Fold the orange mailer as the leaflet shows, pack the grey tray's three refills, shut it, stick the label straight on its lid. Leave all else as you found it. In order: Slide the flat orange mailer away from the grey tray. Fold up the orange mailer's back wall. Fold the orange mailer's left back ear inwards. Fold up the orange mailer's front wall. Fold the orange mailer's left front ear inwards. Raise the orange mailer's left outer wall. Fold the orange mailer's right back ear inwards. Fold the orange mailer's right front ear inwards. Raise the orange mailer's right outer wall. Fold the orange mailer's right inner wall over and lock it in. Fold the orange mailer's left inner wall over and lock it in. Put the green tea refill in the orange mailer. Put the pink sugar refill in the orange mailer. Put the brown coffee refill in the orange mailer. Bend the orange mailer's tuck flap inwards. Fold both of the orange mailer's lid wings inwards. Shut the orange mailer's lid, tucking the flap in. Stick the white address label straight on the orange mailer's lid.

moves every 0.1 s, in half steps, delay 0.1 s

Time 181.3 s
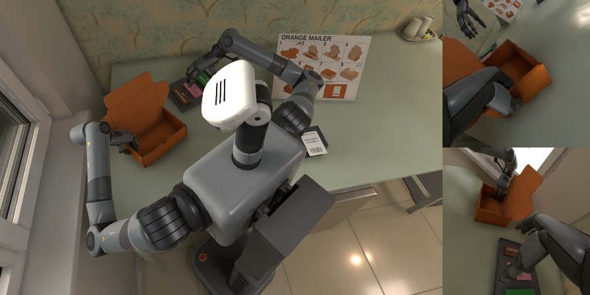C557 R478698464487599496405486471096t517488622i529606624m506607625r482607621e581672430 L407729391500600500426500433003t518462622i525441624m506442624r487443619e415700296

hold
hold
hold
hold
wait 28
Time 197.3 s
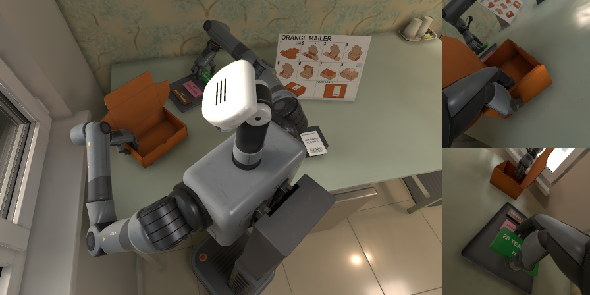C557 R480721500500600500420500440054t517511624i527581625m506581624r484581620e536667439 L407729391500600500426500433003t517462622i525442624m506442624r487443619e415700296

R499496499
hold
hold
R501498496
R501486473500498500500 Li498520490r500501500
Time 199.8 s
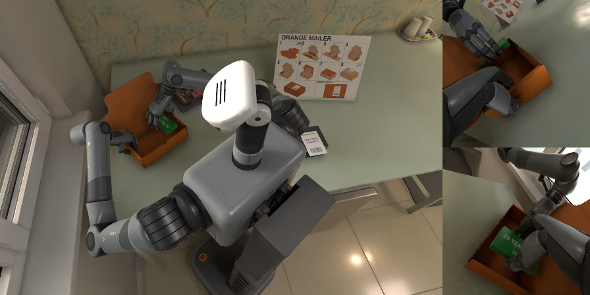C557 R436716415501600500432500427054t517511624i527581625m506581625r484582621e537686431 L407729391500600500426500433003t517462622i524442624m506442624r486443620e415700296

R491578494
R500556500
R504538501
R503524500
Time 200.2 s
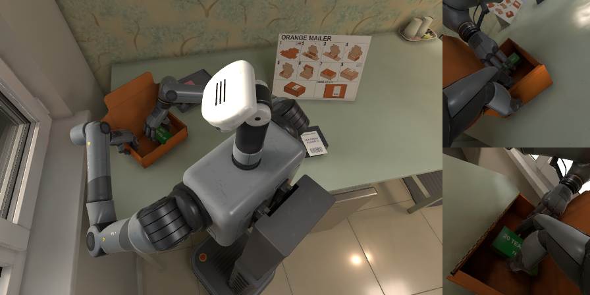C557 R434731414500600500431500427054t517511624i527581625m506581625r484582621e537691428 L407729392500600500426500433003t517462622i524442624m506442624r486443620e415700296

R500512500 Lr500502499
Rt501505500i500497500m500498500
Rt500502500i500499500m500499500
Rt500499500i500501500m500501500r500501500
Rt500499500i500501500m500502500r500502500
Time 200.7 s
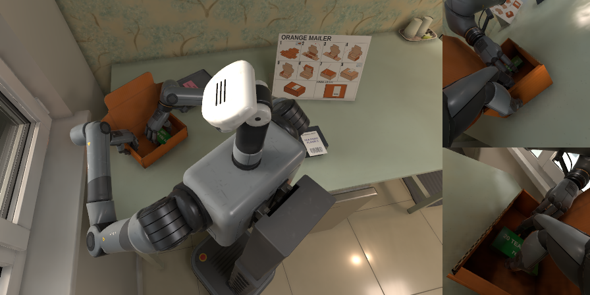C557 R434733414500600500431500427056t517509624i527582625m506582625r484582621e537691428 L407729391500600500426500433003t517462622i524442624m506443624r486443620e415700296

Rt500498500i500502500m500503500r500503500
Rt500498500i500503500m500503500r500503500
Rt500495500i501505500m500507500r500505500
Rt500496500m500507500
Rt500498500i500503500m500506500
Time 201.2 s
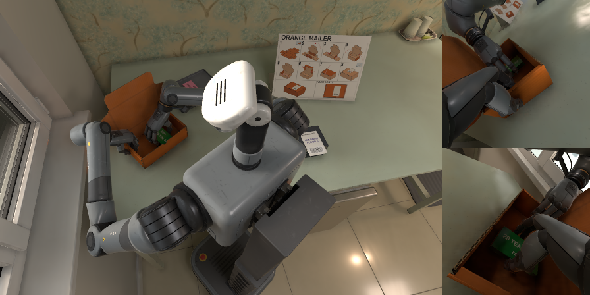C557 R434733414500600500431500427064t517506624i527586625m506586625r484586621e537691428 L407729391500600500426500433003t517462622i524442624m506443624r486443620e415700296

Rm500504500
hold
hold
R501494499
R503464497m500499500
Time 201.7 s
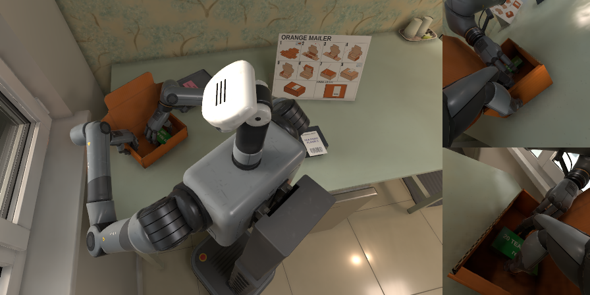C557 R434732414500600500431500427068t517505624i527588625m506591625r484588621e537691428 L407729391500600500426500433003t517462622i524442624m506443624r486443620e415700296

R503430497t500504500i500498500m500497500r500497500
R508406500i500497500m500495500r500496500
R519404510m500495500
R537422531500502500500i500501500m500499500
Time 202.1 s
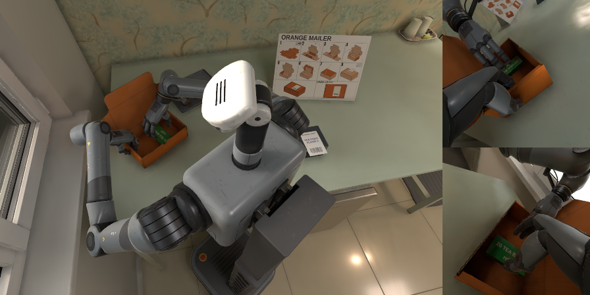C557 R436715414500600500431500427061t517508624i527585625m506587625r484585621e538686431 L407729391500600500426500433003t517462622i524442624m506442624r486443620e415700296

R554446553500504500500t500506500i500498500m500499500
R569474570499504499500t500501500i500499500m500498500
R573492577499506499500t500503500m500498500
R574500578499506499500t500498500
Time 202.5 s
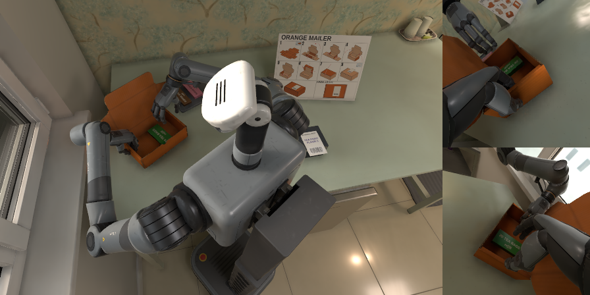C557 R450708428500600500429500430057t517511624i527585625m506585625r484584621e550682434 L407729391500600500426500433003t517462622i524442624m506443624r486443620e415700296

R572500578500506500500e562480502
R570500580500506500500
R565500583500508500500
R548502591499508499500
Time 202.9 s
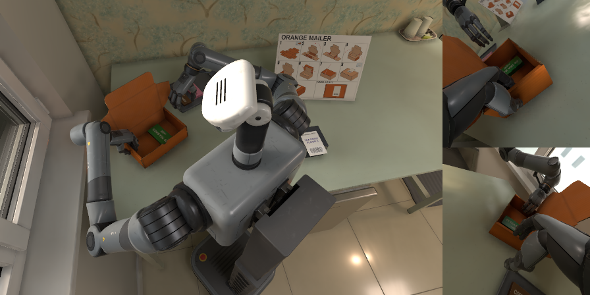C557 R464708445499600500425499433058t517510624i527585625m506585625r484584621e562678434 L407729391500600500426500433003t517462622i524442624m506443624r486443620e415700296

R527506599500506497500
R508510603501506499500
R494512603501506499500
R487516602501506499500
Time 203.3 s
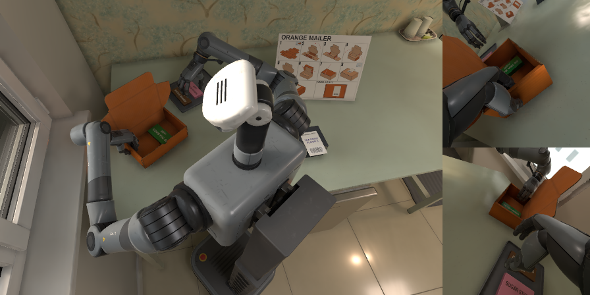C557 R467709467500600499422499437058t517510624i527585625m506585625r484584621e556676436 L407729392500600500426500433003t517462622i524442624m506443624r486443619e415700296

R487522602501506499500
R487540594503506500500
R490552576503504500500
R493536541
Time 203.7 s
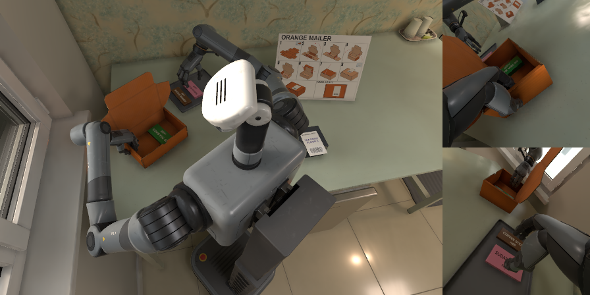C557 R464717487500600499420499440059t517510624i527585625m506585625r484584621e539672438 L407729391500600500426500433003t517462622i524442624m506443624r486443620e415700296

R496512513
R500500500
hold
hold
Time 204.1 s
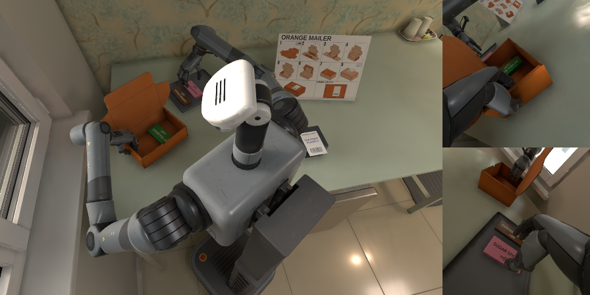C557 R464718488500600500420500440059t517510624i527585625m506585625r484584621e537671438 L407729391500600500426500433003t517462622i524442624m506443624r486443619e415700296

hold
R499502501
hold
hold
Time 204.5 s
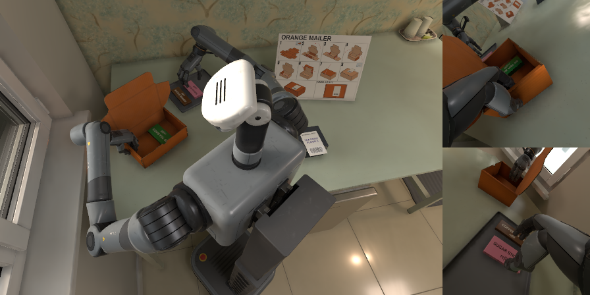C557 R464719489500600500420500440059t517510624i527585625m506585625r484584621e537671438 L407729392500600500426500433003t517462622i524442624m506443624r486443619e415700296

R500504500
R499532501
R497558503
R499556504
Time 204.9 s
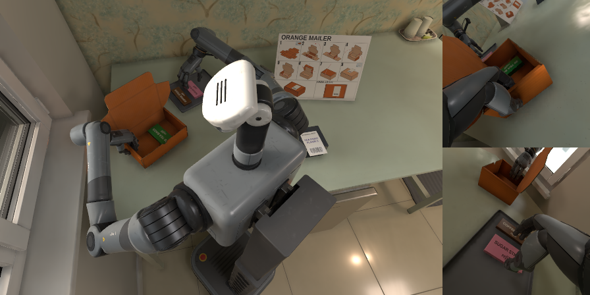C557 R464725489500600500420500440059t517510624i527585625m506585625r484584621e534673437 L407729391500600500426500433003t517462622i524442624m506443624r486443619e415700296

R499538501
R500526500
R501524499
R501514499
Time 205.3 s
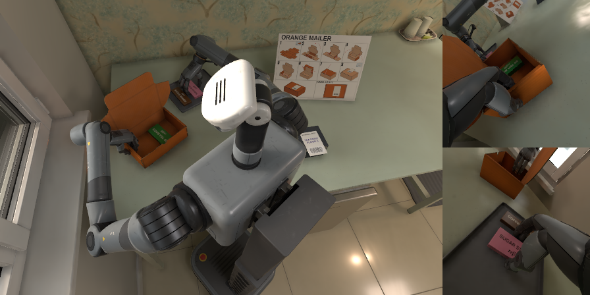C557 R463732489500600500420500440058t517510624i527585625m506585625r484584621e531674436 L407729391500600500426500433003t517462622i524442624m506443624r486443619e415700296

hold
hold
Rt500503500i500498500m500497500r500497500
Rt500505500i500496500m500495500r500495500
hold
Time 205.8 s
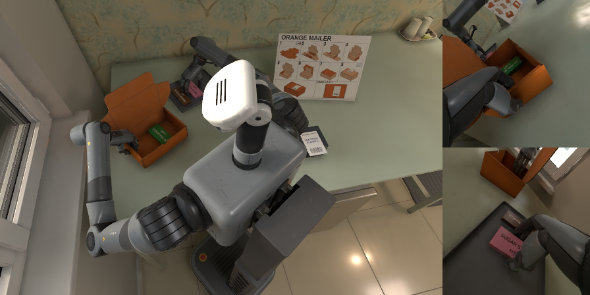C557 R463732489499600500420499440055t517512624i527583625m506583624r484582621e532674436 L407729391500600500426500433003t517462622i524442624m506443624r486443619e415700296

Rt500504500i500496500m500495500r500495500
Rt500504500i500495500m500495500r500495500
Rt500499500m500501500r500494499
Ri500495500m500501500r500500499
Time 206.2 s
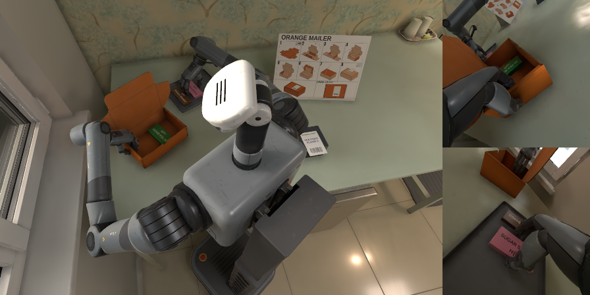C557 R463732489500600500420500440050t517513624i526579625m506578625r485577621e531674436 L407729391500600500426500433003t517462622i524442624m506443624r486443619e415700296

Ri499494500
hold
Rt500504500i500498499m500499500
Rt500509500i500497499m500498500r500499500
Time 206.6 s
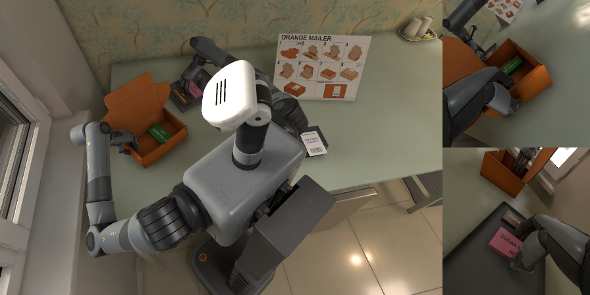C557 R463732489500600500420500440051t517512624i526578625m506579624r485578621e531674436 L407729391500600500426500433003t517462622i524442624m506443624r486443619e415700296

Rt501510499i500496499
R501502501m500498499
Ri500494499m500497499
Rm500497500
Rm500498500
hold
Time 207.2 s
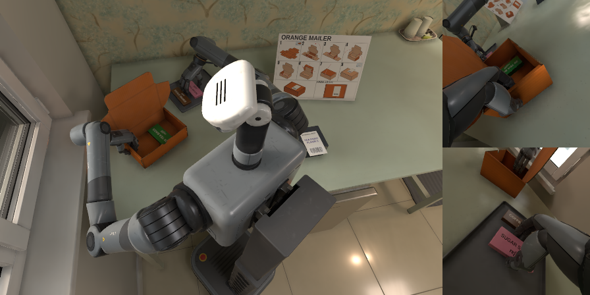C557 R463732489500600500420500440048t517513623i526578624m506578624r485578621e531674436 L407729391500600500426500433003t517462622i524442624m506443624r486443619e415700296

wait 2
R501494501
R500482500
R496450496
R494426494
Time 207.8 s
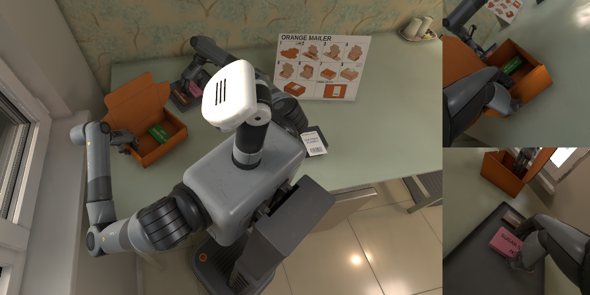C557 R463730489500600500420500440048t517513623i526578624m506578624r485578621e533674436 L407730392500600500426500433003t517462622i524442624m506443624r486443619e415700296

R496442496
hold
R499498499
hold
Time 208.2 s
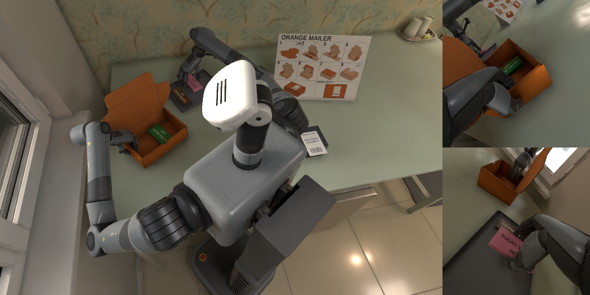C557 R463721488500600500420500440048t517513623i526578624m506578624r485578621e535672437 L407729391500600500426500433003t517462622i524442624m506443624r486443619e415700296

R501496496
R511478466500498500500e552508504
R522458432500496500500
R526456411500494500500
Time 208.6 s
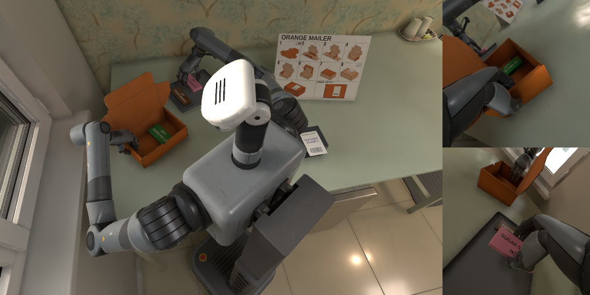C557 R464718484500600500420500439048t517513623i526578624m506578624r485578621e545674438 L406730392500600500426500433003t517462622i524442624m506443624r486443619e415700296

R519464404499492501500
R510478401497492500500
R503486400497492500500
R495488400497492500500
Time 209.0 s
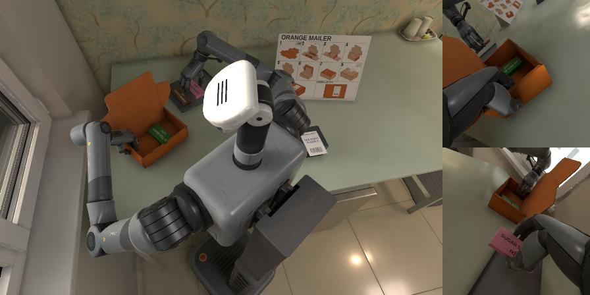C557 R468711463500600501424500435048t517513623i526578624m506578624r485578621e559677435 L407729391500600500426500433003t517462622i524442624m506443624r486443619e415700296

R486490400500492500500
R469492406500494500500
R451496413497494500500
R434500424497492500500
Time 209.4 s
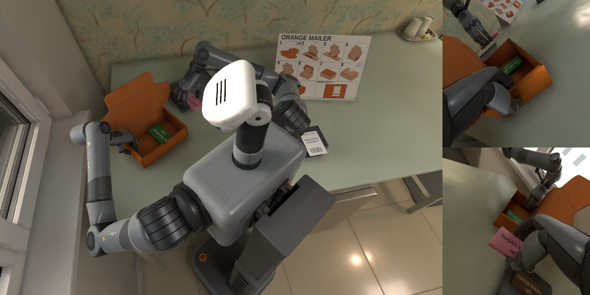C557 R463710443500600501427501432048t517513623i526578624m506578624r485578621e560680434 L407729391500600500426500433003t517462622i524442624m506443624r486443619e415700296

R424502429499492501500
R421500432500494500500
R424502432500494500500
R426506433
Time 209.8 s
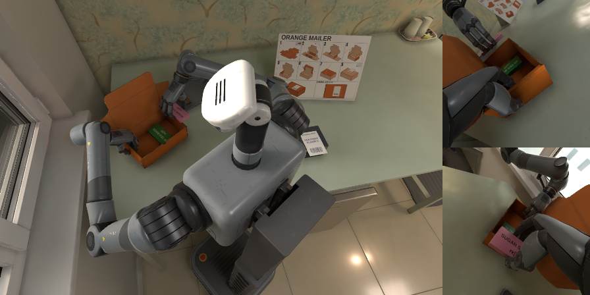C557 R448710427501600500431500428048t517513623i526578624m506578624r485578621e545683434 L407730392500600500426500433003t517462622i524442624m506443624r486443619e415700296

R430518437
R444546454 Lt504475489r500502499
R463574472e476520485
R483574489e493520487
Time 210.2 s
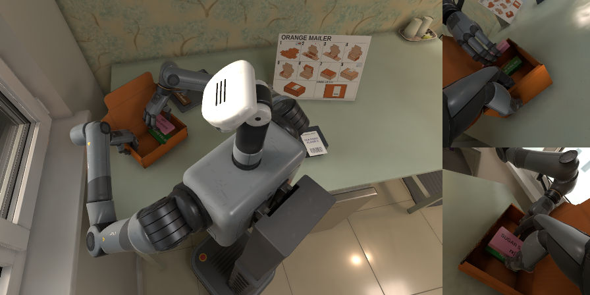C557 R434717416501600500432500427048t517513623i526578624m506578624r485578621e535686431 L407729391500600500426500433003t517462623i524442624m506443624r487443619e415700296

R499554499
R504538501
R503526500
hold
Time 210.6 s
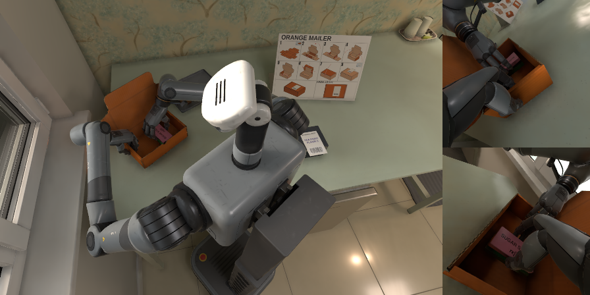C557 R433728415500600499432500427048t517513623i526578624m506578624r485578621e535689429 L407729391500600500426500433003t517463623i524442624m506443624r487443619e415700296

R501506499t501506500i500496500m500499500
Rt500502500i500499500
Rt500499500i500501500m500501500r500501500
Rt500499500i500502500m500502500r500502500
